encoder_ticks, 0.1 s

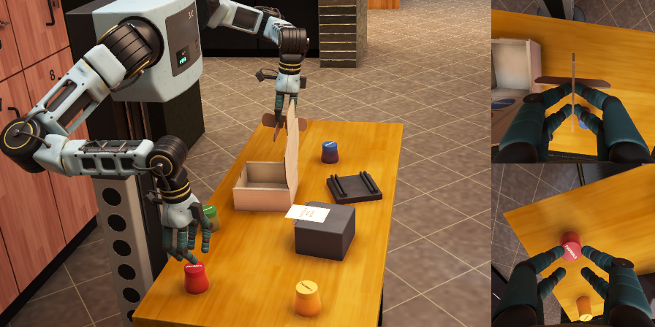R joints -52 39 38 132 55 -87 -71, 249 -416 91, 9 5 -100, 27 96 7, 23, tips 19 -20 131, 19 19 131, -19 20 131, -19 -19 131. L joints 47 56 -63 130 74 -98 -14, 317 172 155, -14 -3 -99, -12 99 -1, 0, tips 19 6 130, 19 -6 130, -19 -7 130, -19 6 130. Torso joints 791. Base. Camera 698 -1372 791, -28 85 -44, 96 28 -8
1454,2493,2484,3545,2674,1062,1245,23,19,-20,131,19,19,131,-19,20,131,-19,-19,131,2582,2682,1330,3531,2890,932,1884,0,19,6,130,19,-6,130,-19,-7,130,-19,6,130,791,0,0,2048

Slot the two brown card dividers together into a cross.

1454,2493,2484,3545,2674,1063,1245,23,19,-19,131,19,19,131,-19,20,131,-19,-19,131,2587,2561,1283,3560,2845,897,2003,0,19,-12,120,19,21,111,-19,20,113,-19,-21,112,791,0,0,2048
